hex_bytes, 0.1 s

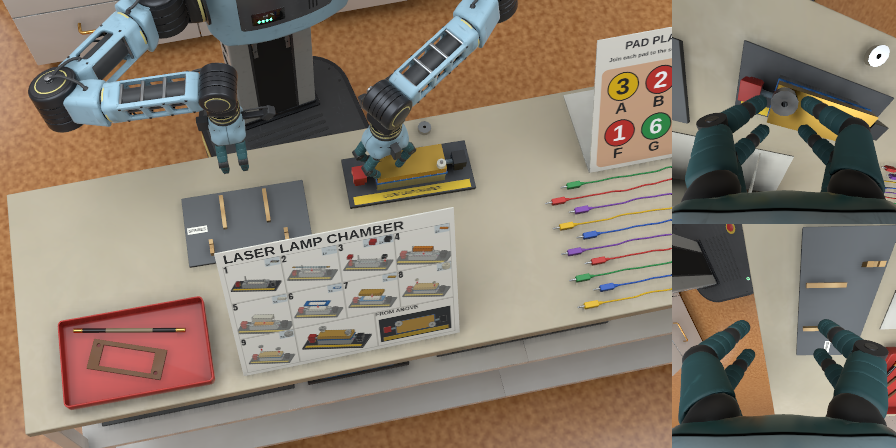R -220 1688 868, 0 100 0, 16 0 -99, 70, tips 19 -43 131, 19 43 131, -19 43 131, -19 -43 131. L 73 1734 860, 0 100 0, 88 0 47, 34, tips 18 25 131, 19 -25 131, -19 -25 131, -19 25 131. Base. Camera 2625, -1 92 39, 100 1 0

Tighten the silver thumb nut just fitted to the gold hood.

8008008008008008005F5800800800800800800800800800800800800800800800800800800B17800800800800800800800800800800800800800800800
